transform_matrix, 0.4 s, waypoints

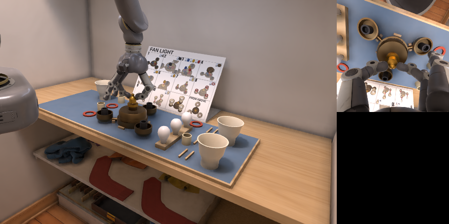R 528 157 120, 0 0 -100, -57 82 0, 19, tips 0 -24 158, 30 99 175, 0 19 160, -30 95 176. Base. Camera 77 -646 440, 57 73 -38, 80 -60 6
matrix: -0.823 -0.568 -0.003 0.528 -0.568 0.823 -0.001 0.157 0.003 0.001 -1.000 0.120; gripper: 0.019; thumb: 0.000 -0.024 0.158; index: 0.030 0.099 0.175; middle: 0.000 0.019 0.160; ring: -0.030 0.095 0.176
base: 0.000 0.000 0.000

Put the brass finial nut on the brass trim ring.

matrix: -0.953 0.303 -0.003 0.530 0.303 0.953 0.001 0.157 0.003 0.001 -1.000 0.120; gripper: 0.005; thumb: 0.000 -0.014 0.154; middle: 0.000 0.004 0.153
